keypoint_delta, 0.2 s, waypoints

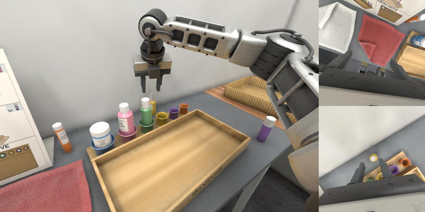R -30 206 469, -8 95 32, 97 0 24, 42. L -287 125 74, 0 100 0, 77 0 64, 110. Base. Head -31 31. Camera 325, 0 51 86, 100 0 0

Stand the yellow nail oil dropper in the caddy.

R502504510498498503498498504 L500500500
